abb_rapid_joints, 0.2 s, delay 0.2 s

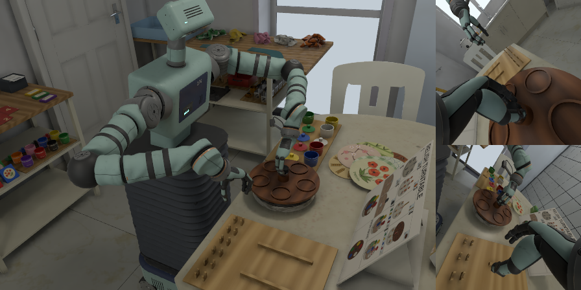R joints 26 90 -14 122 123 -66 -6, 418 -287 942, 0 0 -100, 51 86 0, 52, tips 13 7 105, 20 72 105, 5 72 105. L joints 80 43 -74 102 101 -56 1, 457 -14 858, 1 0 -100, -9 100 0, 19, tips 22 -17 105, 20 -46 105, 5 -51 104. Torso joints 203. Base. Camera 819 -1021 1637, -44 72 -53, 87 48 -7
T_ROB_R: MoveAbsJ [26.0,90.0,-14.1,121.7,123.0,-65.7,-6.5], vmax, fine, tool0;
T_ROB_R: g_MoveTo 51.9;
T_ROB_R: Set_thumb [12.7,7.1,104.5];
T_ROB_R: Set_index [19.7,71.5,105.3];
T_ROB_R: Set_middle [4.8,71.7,105.1];
T_ROB_L: MoveAbsJ [79.8,43.3,-73.5,102.0,100.8,-55.9,1.4], vmax, fine, tool0;
T_ROB_L: g_MoveTo 19.4;
T_ROB_L: Set_thumb [21.8,-16.5,104.6];
T_ROB_L: Set_index [20.5,-45.9,105.4];
T_ROB_L: Set_middle [5.4,-51.1,104.4];
Set_torso [203.1];
Set_base [0.0,0.0,0.0];

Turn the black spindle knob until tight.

T_ROB_R: MoveAbsJ [26.5,89.7,-14.5,121.5,122.9,-66.0,-6.4], vmax, fine, tool0;
T_ROB_R: g_MoveTo 51.8;
T_ROB_R: Set_thumb [12.6,6.8,104.5];
T_ROB_R: Set_index [19.6,71.5,105.3];
T_ROB_R: Set_middle [4.8,71.9,105.1];
T_ROB_L: MoveAbsJ [81.3,31.7,-68.7,78.4,138.5,-88.1,-48.2], vmax, fine, tool0;
T_ROB_L: g_MoveTo 0.0;
T_ROB_L: Set_thumb [17.4,-49.5,92.9];
T_ROB_L: Set_index [16.6,-31.5,98.0];
T_ROB_L: Set_middle [4.6,-36.5,97.9];
Set_base [0.0,0.1,0.0];
